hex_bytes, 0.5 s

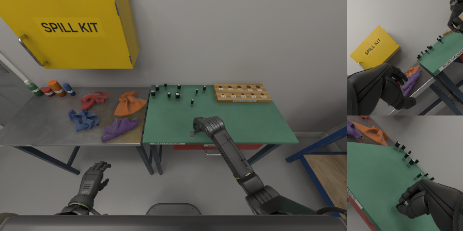R 123 609 377, 0 100 1, -18 -1 98, 4, tips 13 30 104, 20 46 106, 5 48 105, -8 35 49, -18 35 44. L -258 546 138, 0 87 50, 0 50 -87, 39, tips 13 -14 105, 18 -66 105, 3 -65 105, -11 -65 102, -23 -67 92. Base. Head 0 52. Camera 1496, 0 79 61, 100 0 0

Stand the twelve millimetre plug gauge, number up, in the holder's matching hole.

6F37B461C7C37F08CCFFF8008008007FF7F37F98008008007F58127EE7F98087EF800800800800800800833800800800800800800800800800800800800800800800800800800800800
